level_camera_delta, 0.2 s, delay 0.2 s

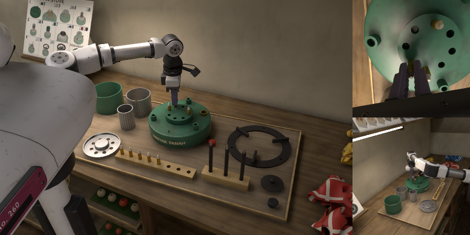R -41 656 992, -1 100 -1, -7 -1 -100, 10. Base. Camera 779, -3 60 80, 100 5 0

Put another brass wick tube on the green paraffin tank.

R500514500500500500490 B500500500
